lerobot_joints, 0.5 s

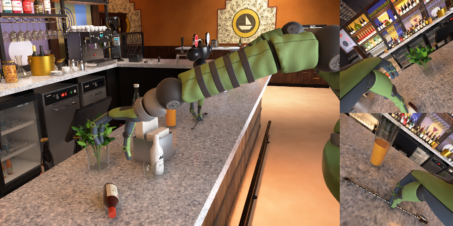R joints 2 38 3 91 -51 23 36, 750 -247 17, -4 0 -100, 100 1 -4, 0, tips 15 33 146, 23 44 144, 6 46 143. L joints 40 29 22 79 9 15 -45, 775 546 151, 36 0 -93, -93 0 -36, 84, tips 15 9 143, 23 -91 144, 6 -91 144. Torso joints 527. Camera 317 1278 488, 35 -90 -27, -93 -36 -3
{"right_j1.pos": 1.5, "right_j2.pos": 37.6, "right_j3.pos": 2.9, "right_j4.pos": 90.6, "right_j5.pos": -51.2, "right_j6.pos": 23.5, "right_j7.pos": 36.0, "right_grip.pos": 0, "right_thumb_x.pos": 15.3, "right_thumb_y.pos": 33.0, "right_thumb_z.pos": 145.9, "right_index_x.pos": 23.4, "right_index_y.pos": 43.8, "right_index_z.pos": 143.8, "right_middle_x.pos": 6.2, "right_middle_y.pos": 45.6, "right_middle_z.pos": 143.4, "left_j1.pos": 39.6, "left_j2.pos": 28.8, "left_j3.pos": 21.7, "left_j4.pos": 79.1, "left_j5.pos": 9.2, "left_j6.pos": 14.5, "left_j7.pos": -45.2, "left_grip.pos": 71, "left_thumb_x.pos": 14.7, "left_thumb_y.pos": 8.6, "left_thumb_z.pos": 143.1, "left_index_x.pos": 23.3, "left_index_y.pos": -90.5, "left_index_z.pos": 143.6, "left_middle_x.pos": 5.9, "left_middle_y.pos": -90.7, "left_middle_z.pos": 143.6, "t1.pos": 527.0}

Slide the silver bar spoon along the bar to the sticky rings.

{"right_j1.pos": 13.0, "right_j2.pos": 49.5, "right_j3.pos": 13.9, "right_j4.pos": 65.3, "right_j5.pos": -42.3, "right_j6.pos": 34.0, "right_j7.pos": 14.6, "right_grip.pos": 0, "right_thumb_x.pos": 16.5, "right_thumb_y.pos": 38.7, "right_thumb_z.pos": 145.3, "right_index_x.pos": 22.5, "right_index_y.pos": 40.6, "right_index_z.pos": 142.3, "right_middle_x.pos": 6.0, "right_middle_y.pos": 44.3, "right_middle_z.pos": 143.1, "left_j1.pos": 39.7, "left_j2.pos": 28.7, "left_j3.pos": 21.8, "left_j4.pos": 79.2, "left_j5.pos": 9.2, "left_j6.pos": 14.5, "left_j7.pos": -45.3, "left_grip.pos": 72, "left_thumb_x.pos": 14.8, "left_thumb_y.pos": 9.5, "left_thumb_z.pos": 142.7, "left_index_x.pos": 23.2, "left_index_y.pos": -90.8, "left_index_z.pos": 143.6, "left_middle_x.pos": 5.9, "left_middle_y.pos": -90.3, "left_middle_z.pos": 143.5, "t1.pos": 526.9}
